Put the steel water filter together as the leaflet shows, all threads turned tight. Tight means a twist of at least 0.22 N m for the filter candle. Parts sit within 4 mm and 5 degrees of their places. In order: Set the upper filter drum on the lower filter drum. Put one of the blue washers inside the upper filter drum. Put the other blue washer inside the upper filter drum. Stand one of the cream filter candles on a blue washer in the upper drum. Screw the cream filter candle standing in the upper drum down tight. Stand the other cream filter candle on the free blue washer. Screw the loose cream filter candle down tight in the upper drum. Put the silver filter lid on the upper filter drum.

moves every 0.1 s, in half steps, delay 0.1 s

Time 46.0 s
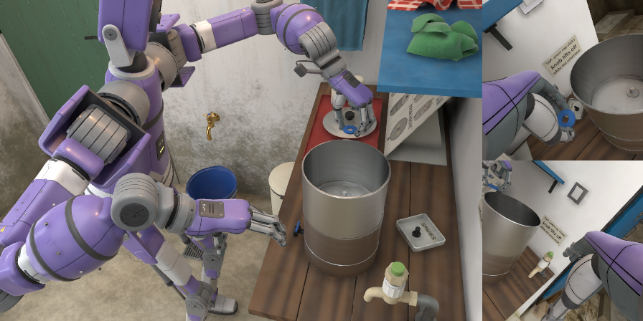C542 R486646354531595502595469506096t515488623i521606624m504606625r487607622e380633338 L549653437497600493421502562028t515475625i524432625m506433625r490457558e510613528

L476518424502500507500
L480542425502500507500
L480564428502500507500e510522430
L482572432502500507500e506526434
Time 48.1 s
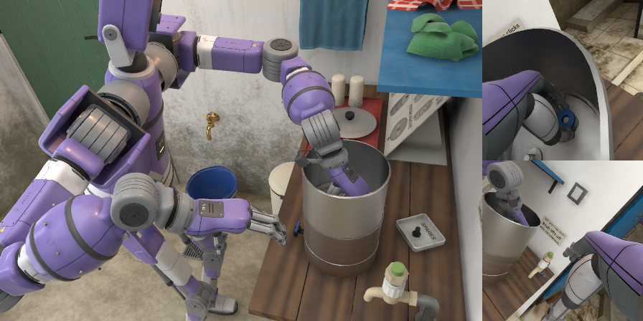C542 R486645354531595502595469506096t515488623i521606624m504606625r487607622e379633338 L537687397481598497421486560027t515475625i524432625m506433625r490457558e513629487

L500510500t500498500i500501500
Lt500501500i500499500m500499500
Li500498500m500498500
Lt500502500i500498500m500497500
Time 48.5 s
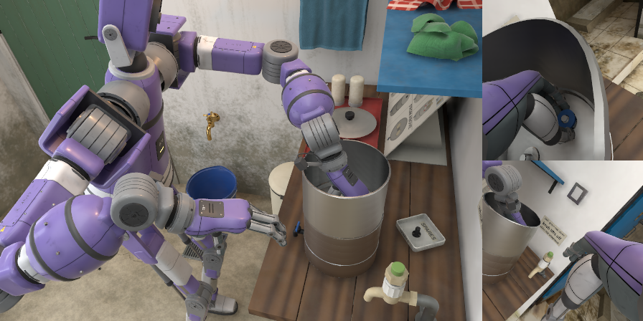C542 R486645354531595502595469506096t515488623i521606624m504606625r487607622e379633338 L537689397481598497421486560029t515476625i524431626m506433625r490457558e512630487

Lt500502500i500497500m500497500
Lt500504500i500497500m500495500
Lm500495500
hold
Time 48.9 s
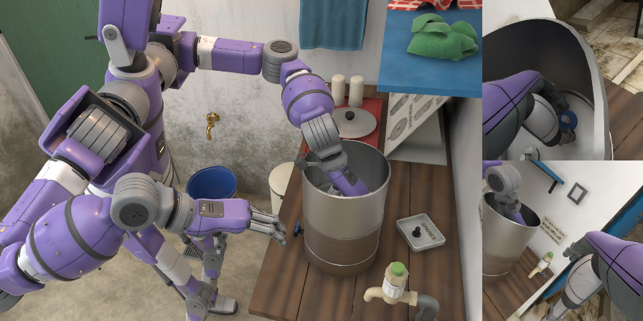C542 R486645354531595502595469506096t515488623i521606624m504606625r487607622e379633338 L537689397481598497421486560035t515478625i524428626m506429625r490457558e512630487

Lm500497501
hold
hold
L502482504
L504460511
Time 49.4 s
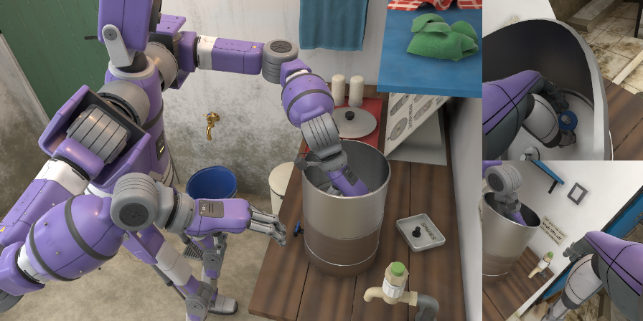C542 R486645354531595502595469506096t515488623i521606624m504606625r487607622e379633338 L537688397481598497421486560039t515480625i524427626m506426625r490457558e512630487

L505434525498500499500m500501500r500501503
L506418542500500497500r500501505e508452546
L510410556500500497500r500502506e506446558
R500500500 L510414562500500497500e503452564
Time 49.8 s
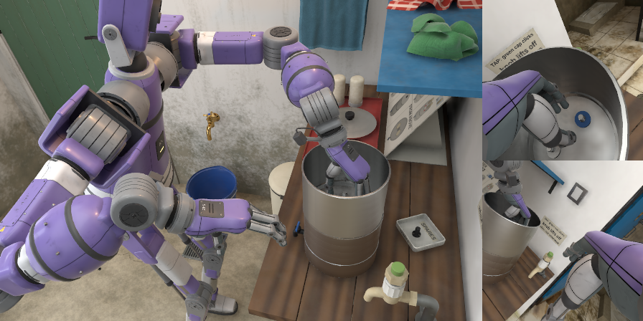C542 R486645354531595502595469506096t515488623i521606624m504606625r487607622e379633338 L538673404483598497421488560039t515481625i524427626m506426625r490458562e514623493

L512418569500502497500r500501503
L510422572501502496500t500501500i500498500m500498500
L510432574500500494500t500503500i500496500m500497500
L510450577498500496500m500497500
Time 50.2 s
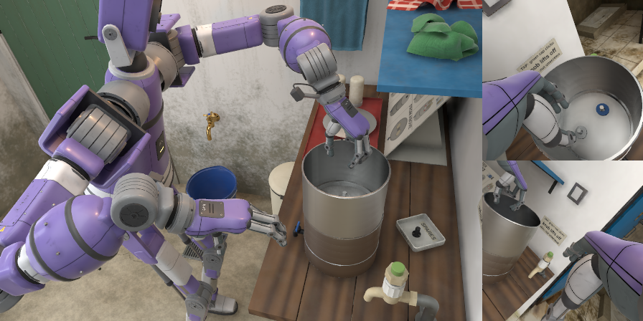C542 R486645354531595502595469506096t515488623i521606624m504606625r487607622e379633338 L541655419487599496421491560041t515481625i524426626m506425625r490460566e514614508

L510470580500502497500
L511492586501502496500e480496578
L508518586501502496500e475508581
L507540585501502496500e472522579
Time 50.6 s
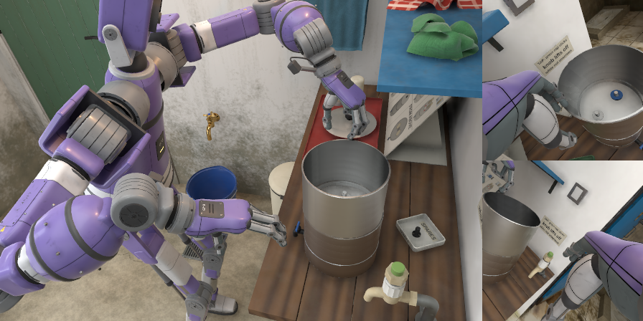C542 R486646354531595502595469506096t515488623i521606624m504606625r487607622e379633338 L543651436490599496421495561045t515483625i524423626m506423625r490460566e511612524

L507558585501502496500e467532575
L506572582e464534569
L505574578501502498500
L503578574503504497500
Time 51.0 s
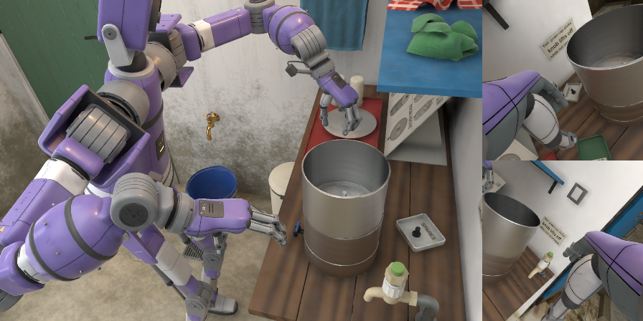C542 R486645354531595502595469506096t515488623i521606624m504606625r487607622e379633338 L545664454493600496422497562046t515483625i524423626m506423625r490460566e503617541

L504580572
L504580572501502496500
L504582572
L503582571503502497500
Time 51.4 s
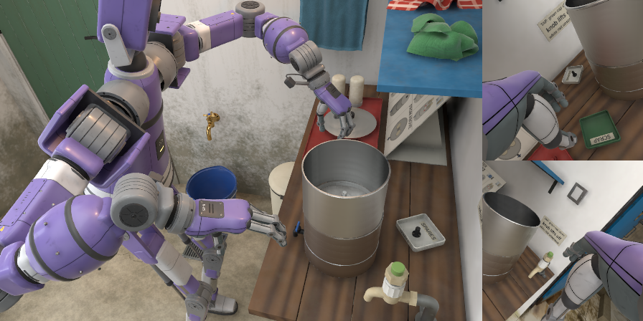C542 R486645354531595502595469506096t515488623i521606624m504606625r487607622e379633338 L545681470496600498423498564046t515483625i524423626m506423625r490460566e495624552

L504584572503502497500
L503582571500504497500
L504580569500502497500e473510522
L504584572503502497500
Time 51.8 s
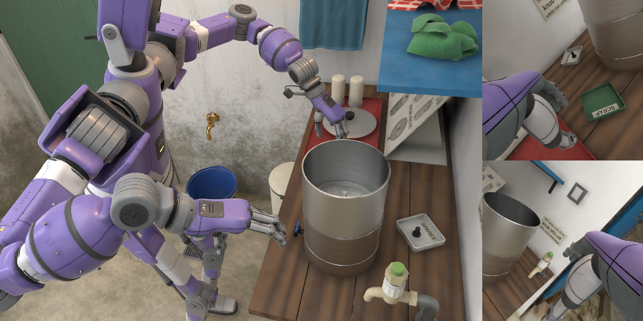C542 R486645354531595502595469506096t515488623i521606624m504606625r487607622e379633338 L546699486497600498424499565046t515483625i524423626m506423625r490460566e487629559

L504578569503502497500
L504576566503502497500
L504560551
L502544538500502497500
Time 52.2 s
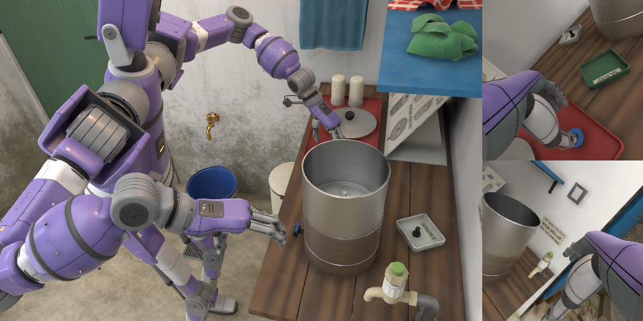C542 R486645354531595502595469506096t515488623i521606624m504606625r487607622e379633338 L547716500500600500425499566046t515483625i524423626m506423625r490460566e483632562

L500520518
L500506506
hold
hold
L501508498
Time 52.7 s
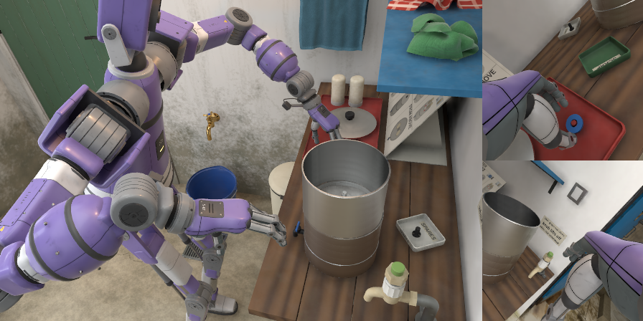C542 R486645354531595502595469506096t515488623i521606624m504606625r487607622e379633338 L547720504501600500426501567046t515483625i524423626m506423625r490460566e482633563

L501518498
L500526497
L500528497
L501526498
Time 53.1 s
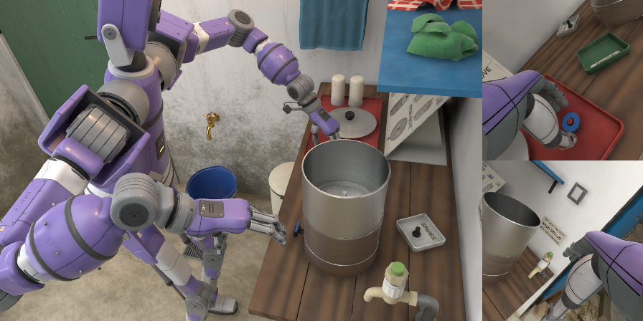C542 R486645354531595502595469506096t515488623i521606624m504606625r487607622e379633338 L547724503500600500426501567046t515483625i524423626m506423625r490460566e483635561

L500522500
L500512500502500501500
hold
hold
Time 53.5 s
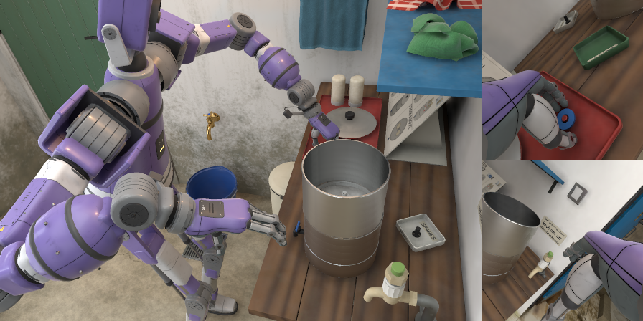C542 R486645354531595502595469506096t515488623i521606624m504606625r487607622e379633338 L547728503500600500426500567046t515483625i524423626m506423625r490460566e484637560

Lt500495500i500504500m500503500
Lt500490500i500510500m500509500
Lt500486500i500513500m500512500
Lt500498500i500503500m500506500
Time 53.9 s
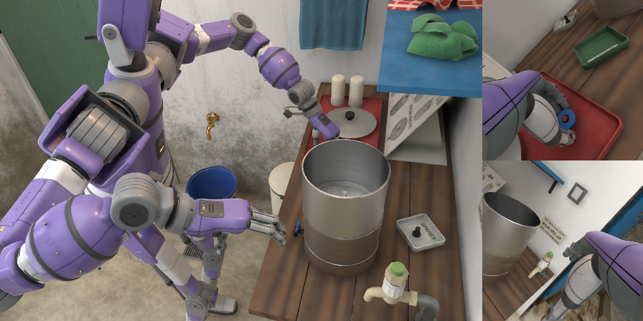C542 R486645354531595502595469506096t515488623i521606624m504606625r487607622e379633338 L547728503500600500426500567032t515476625i524430626m506429626r490460566e484637560

Lt501495498i499503499m500501499r500500499
Lt501493498r500500497
Lt501491498i499505499m500502499
L500492500r500500497
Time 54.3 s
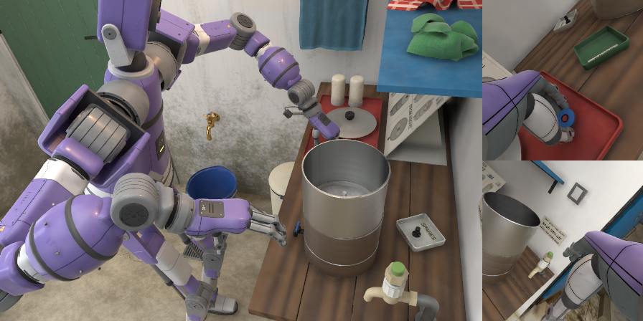C542 R486645354531595502595469506096t515488623i521606624m504606625r487607622e379633338 L547728503500600500426500567028t515474624i524431626m506431625r490460564e484637560

L500482500i499506499r500500497
L500476500
L500478500m500503499r500499497
L500486500
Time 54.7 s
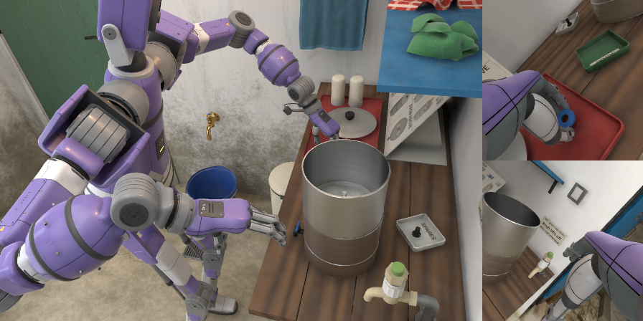C542 R486645354531595502595469506096t515488623i521606624m504606625r487607622e379633338 L547724503500600500426500567028t515474624i524431626m506432625r490460560e484635561

Lt501492498r500499498
Lr500499499
hold
L500496497
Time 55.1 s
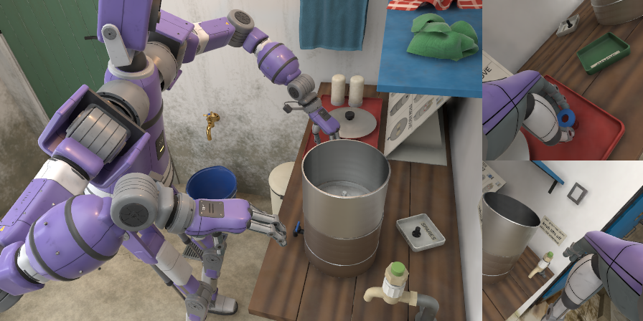C542 R486645354531595502595469506096t515488623i521606624m504606625r487607622e379633338 L547723503500600500426500567028t515474624i524431626m506432625r490458558e483635561

L499484486500498500500
L499466473
L498444453e510482498
L498424438503498500500
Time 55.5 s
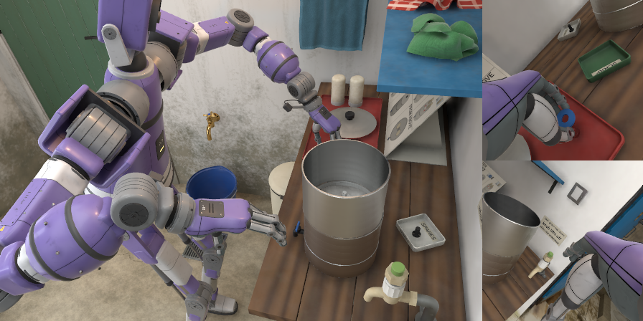C542 R486645354531595502595469506096t515488623i521606624m504606625r487607622e379633338 L547718499500600500425500566028t515474624i524431626m506432625r490458558e483634561

L497416429504498501500
L497414429
L496414428502498501500
L496416428503496500500
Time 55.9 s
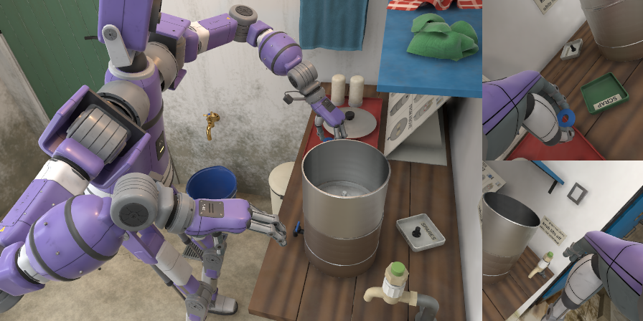C542 R486645354531595502595469506096t515488623i521606624m504606625r487607622e379633338 L547699484500600502424498565028t515474624i524431626m506432625r490458558e487630559

L496414428
L497414429504498501500e541472459
L497414429e544468451
L497416429502498501500e543468447
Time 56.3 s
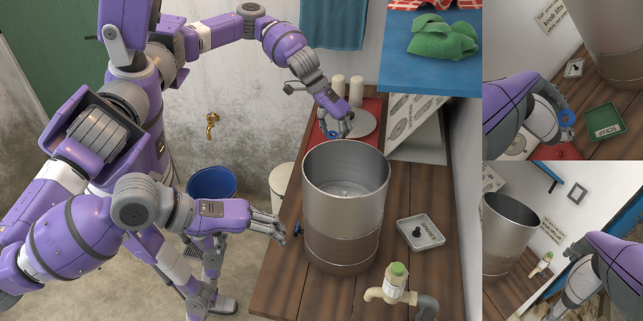C542 R486645354531595502595469506096t515488623i521606624m504606625r487607622e379633338 L546680469500600505423497563028t515474624i524431626m506432625r490458558e495626552

L496418425502498501500
L497416424503498500500
L495422422504498501500
L497424418504498501500
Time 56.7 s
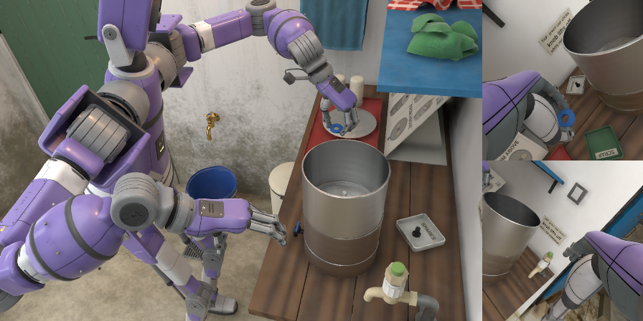C542 R486645354531595502595469506096t515488623i521606624m504606625r487607622e379633338 L545663453499600507422495562028t515474624i524431626m506432625r490458558e504619539

L496436415504498501500e532458414
L495450411504500501500e526462409
L493478413506500502500e520478409
L496504415506500502500e516492411
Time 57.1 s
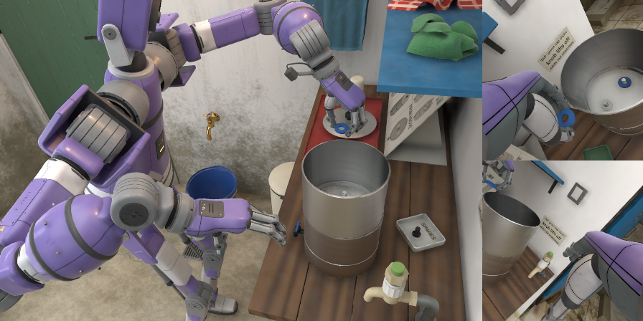C542 R486645354531595502595469506096t515488623i521606624m504606625r487607622e379633338 L544650434497599510421492561028t515474624i524431626m506432625r490458558e511611521

L498538425507502504500e512510418
L498564438507504504500e507524430
L500588457509506502500e505538449
L501600472509506502500e503546463
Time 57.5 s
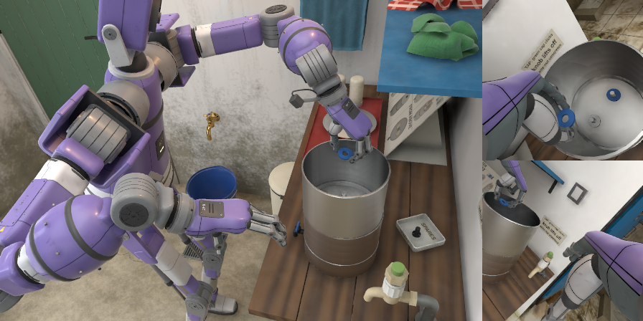C542 R486645354531595502595469506096t515488623i521606624m504606625r487607622e379633338 L543660419494598517423485562028t515474624i524431626m506432625r490458558e514612503

L502600486507506504500e501546474
L502586491505504504500
L502566494503504503500
L501546498
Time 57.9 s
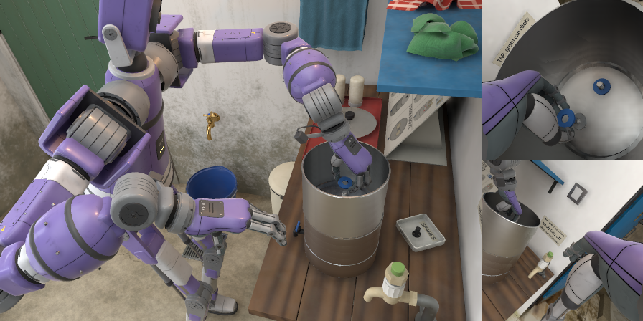C542 R486645354531595502595469506096t515488623i521606624m504606625r487607622e379633338 L543680416492597522426480564028t515474624i524431626m506432625r490458558e514621496

L501522498
hold
L500500500
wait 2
L500504500501502498500
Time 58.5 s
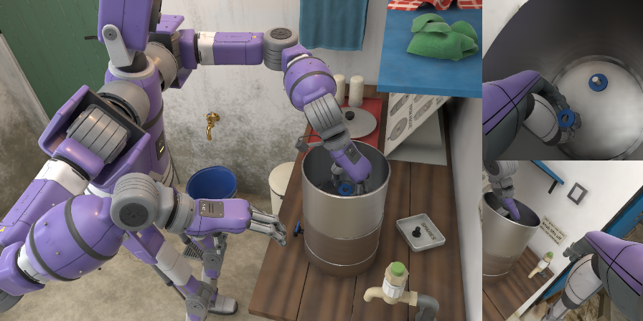C542 R486645354531595502595469506096t515488623i521606624m504606625r487607622e379633338 L544684416492597522426480564028t515474624i524431626m506432625r490458558e514625495

L499508502503504500500
L499512502
L500514500
L500516500
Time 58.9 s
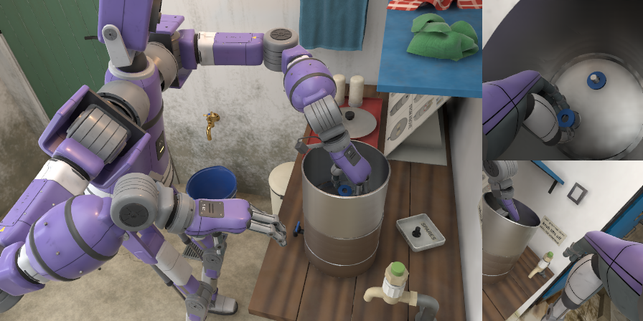C542 R486645354531595502595469506096t515488623i521606624m504606625r487607622e379633338 L544686416493597524427479565028t515474624i524431626m506432625r490458558e514625495

L500514500t500494499i500505499m500502500
Lt500498500i500502500m500501500
Lt500501500i500499500m500499500
L500502500i500498500
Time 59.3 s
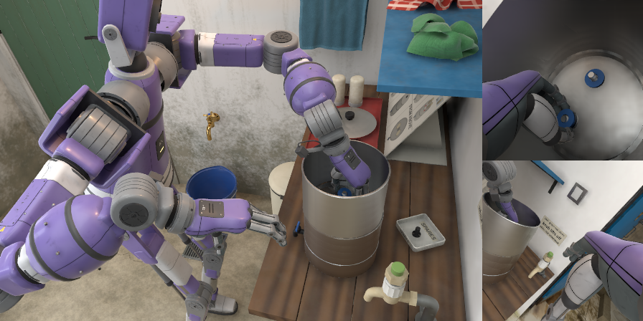C542 R486645354531595502595469506096t515488623i521606624m504606625r487607622e379633338 L544688416493597523427479565028t514475624i524432626m506432625r490458558e514627495

Lt501501500i500497500m500498500
Lt501502500i500496500m500497500
Lt500504500i500494500m500496500
Li500493501
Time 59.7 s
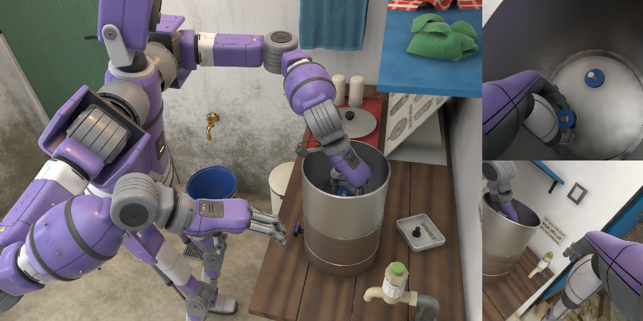C542 R486645354531595502595469506096t515488623i521606624m504606625r487607622e379633338 L544688416493597523427479565032t515477625i524431625m506430625r490458558e514627495

Lt500501500i500493501m500499500
Li500493501
L502502501500500500500
Li500493501
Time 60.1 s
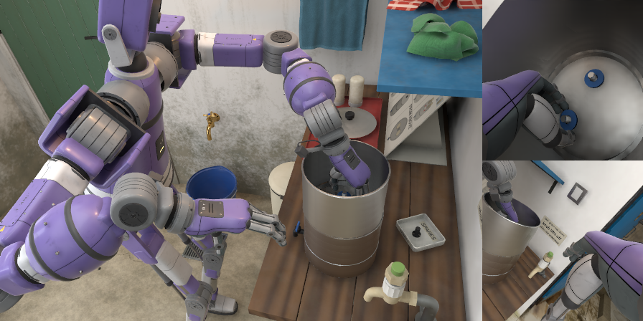C542 R486645354531595502595469506096t515488623i521606624m504606625r487607622e379633338 L544688416493597523427479566037t515479624i523428626m506427625r490458558e514627495

hold
Li501494500
hold
L500500500
L500484500500498500500
L500462500
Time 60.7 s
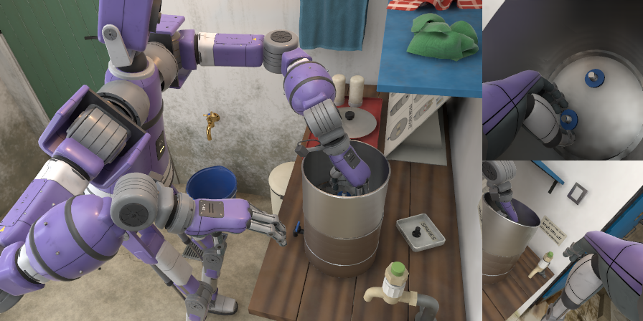C542 R486645354531595502595469506096t515488623i521606624m504606625r487607622e379633338 L544687417493597523427479565039t515479624i524423626m506427625r490458558e514627495

L497434503497494497500i500502500r500501503e502460507
L495414506497490497500i500504500r500501505
L495402512495486496500t500501500i500504500m500499500r500501505
L497404519495482496500i500503500r500501504
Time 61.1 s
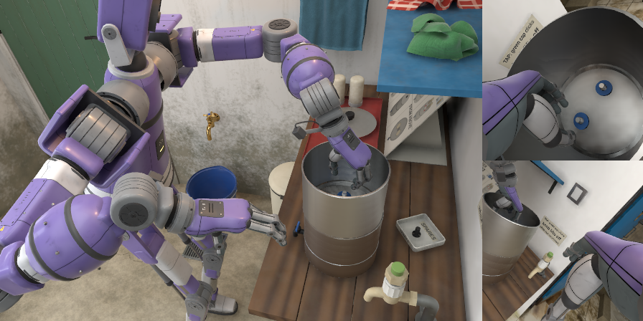C542 R486645354531595502595469506096t515488623i521606624m504606625r487607622e379633338 L543672417493598521423482562039t515479624i524424626m506427625r490459562e514619497

L501402527494480495500r500501503
L503414537494480495500t500503500i500498500m500497500r500500502e497452531
L507438553495480496500t500508500i500492500m500492500
L513460571495478496500t500513500i500487500m500487500r500500501
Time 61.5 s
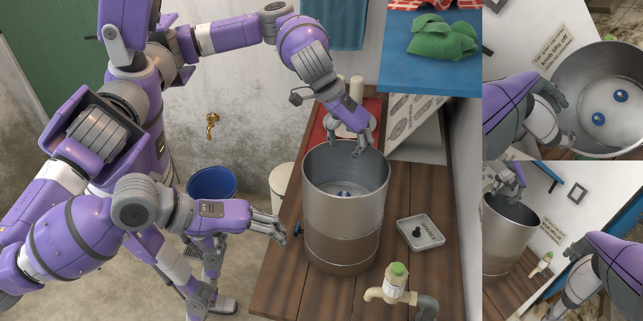C542 R486645354531595502595469506096t515488623i521606624m504606625r487607622e379633338 L543653424495599515414488550042t515482624i524424626m506424625r490460565e514610503

L519488585495478496500t500512500i500489500m500489500
L526506593497480497500m500493500
L529520596498480499500e483512578
L532524601498480499500e479512580
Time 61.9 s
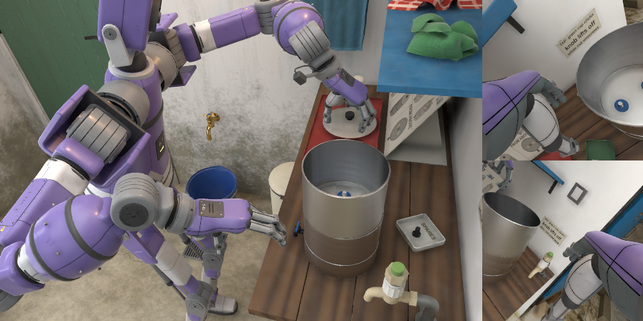C542 R486645354531595502595469506096t515488623i521606624m504606625r487607622e379633338 L548651443495599511407492536068t515494625i524412626m506412625r490460566e512609518

L530528600498482499500e475516576
L530532600498482499500e472522573
L532530598498480499500e470518566
L532536598499480502500e468520562
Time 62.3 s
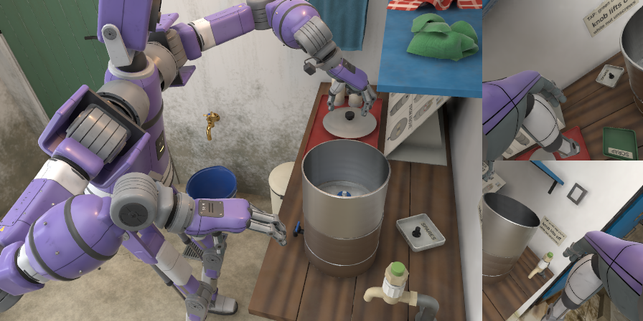C542 R486645354531595502595469506096t515488623i521606624m504606625r487607622e379633338 L554657464495599509403493523069t515495624i524412626m506411625r490460566e506612535

L533532600498482499500e466516558
L532534598498482499500
L532532598498482499500
L532530598497482497500
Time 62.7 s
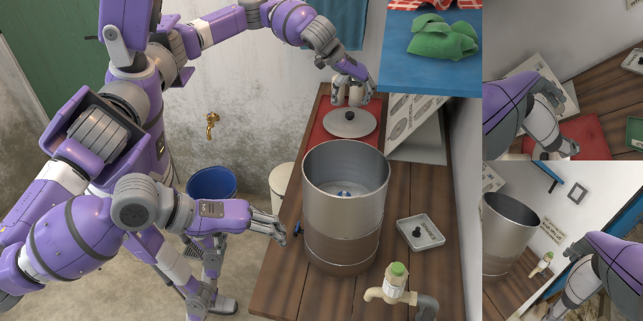C542 R486645354531595502595469506096t515488623i521606624m504606625r487607622e380633338 L561664486494600507401494509069t515495624i524412626m506411625r490460566e499616547

L532534598498480499500
L531534595500480497500
L533534600500482497500e471506528
L530534597497482497500e475504523
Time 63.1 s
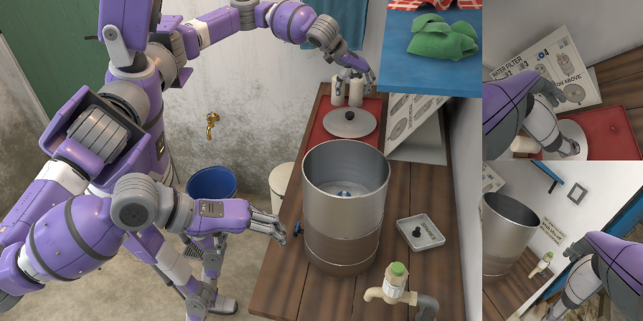C542 R486645354531595502595469506096t515488623i521606624m504606625r487607622e379633338 L568672507495600505400495494069t515495624i524412626m506411625r490460566e492620556

L532534598497482497500e479506519
L530538600500482497500
L532530598500482497500
L532532598500480497500
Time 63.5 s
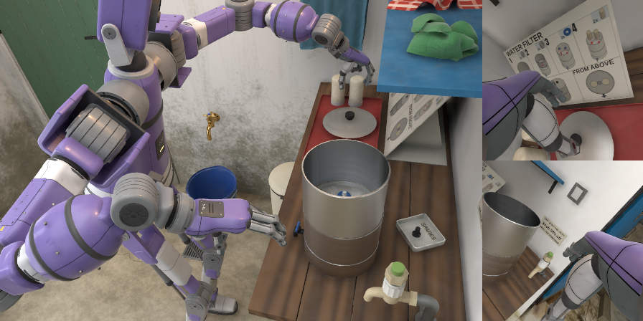C542 R486645354531595502595469506096t515488623i521606624m504606625r487607622e379633338 L575679529496600502402496481069t515495624i524412626m506411625r490460566e487621560

L533532597498480496500
L532534598498482496500
L530534597500482497500
L531532595501482496500e520510483
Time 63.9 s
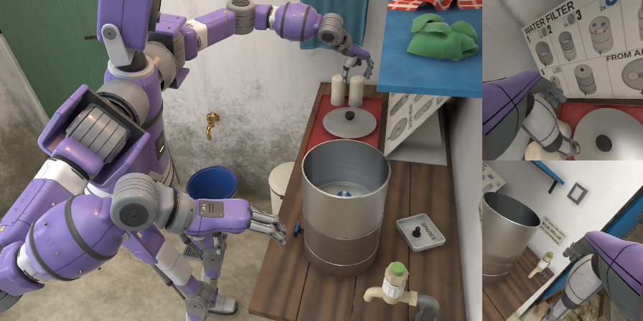C542 R486645354531595502595469506096t515488623i521606624m504606625r487607622e379633338 L582686550497600500405498467069t515495624i524412626m506411625r490460566e487624560

L531532593501482496500
L530530589500482497500
L524524570500486497500
L518516550500492497500
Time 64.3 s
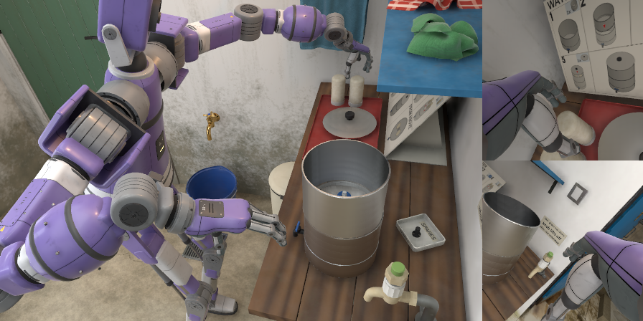C542 R486645354531595502595469506096t515488623i521606624m504606625r487607622e379633338 L588693570499600500411499455069t515495624i524412626m506411625r490460566e493628554

L509508523501496498500
hold
hold
hold
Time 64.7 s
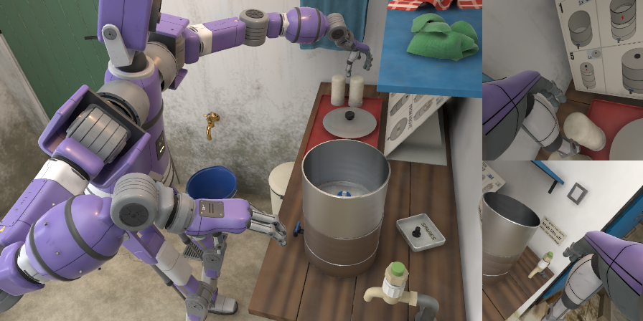C542 R486645354531595502595469506096t515488623i521606624m504606625r487607622e379633338 L590695575500600500412500453069t515495624i524412626m506411625r490460566e496630549

L501510498
L501520498
L500532500
L500538500
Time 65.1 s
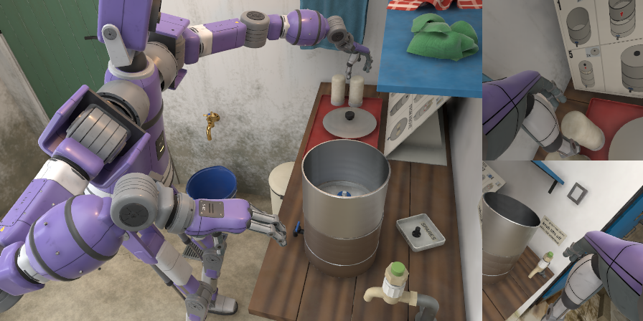C542 R486645354531595502595469506096t515488623i521606624m504606625r487607622e379633338 L590697575500600500412500453069t515495624i524412626m506411625r490460566e497632548

L500534500
L500524497
L498514499
L500504500
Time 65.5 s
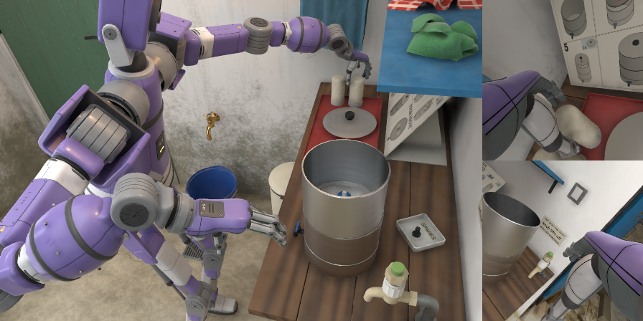C542 R486645354531595502595469506096t515488623i521606624m504606625r487607622e379633338 L590704574500600500412500453069t515495624i524412626m506411625r490460566e498636545

hold
L500500500t500497500i500501500m500503500
Lt500492500i500507500m500508500
Lt500488500i500510500m500512500
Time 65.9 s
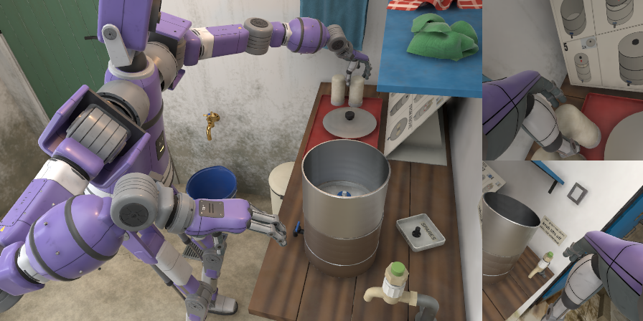C542 R486645354531595502595469506096t515488623i521606624m504606625r487607622e379633338 L590704574500600500412500453066t515493624i524413626m506413625r490460566e499636545

Lt500489500i500511500m500512500
Lt500499500i500503500m500501500
Lt501490499i499504499m500504499r500500499
Lt502473494i498511498m500512496r500500497
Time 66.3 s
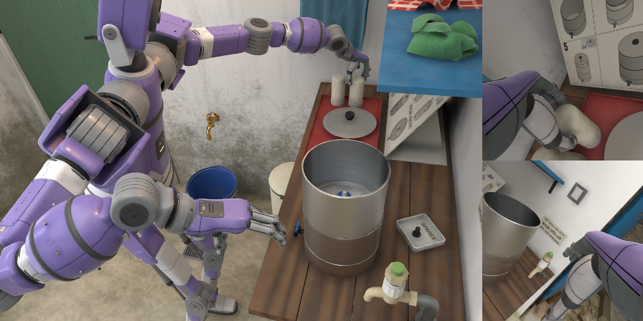C542 R486645354531595502595469506096t515488623i521606624m504606625r487607622e379633338 L590704575500600500412500453048t515485625i524422626m506422626r490460566e499636545

Lt504459486i498519495m499519493
L500498500i498520495m499519493r500500497
L500488500t504458484i498524494m499523492r500500497
L500478500t504460485m500522493
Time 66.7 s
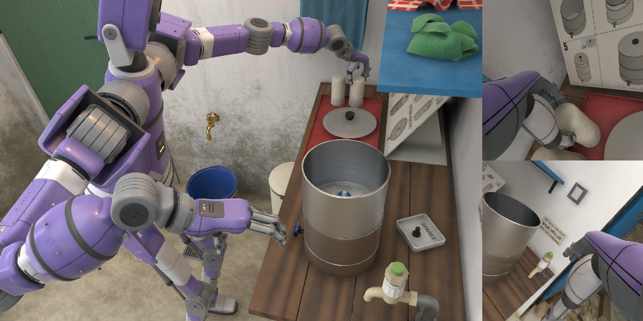C542 R486645354531595502595469506096t515488623i521606624m504606625r487607622e379633338 L590704575500600500412500453043t515481624i524422625m505424625r490460562e498636545

L500472500t503462487i498523495m500521494r500500497
L500474500t503466489i498520496m500518495
L500482500t502471492i498517497m500515496r500499497
Lt501475494i499514498m500513497
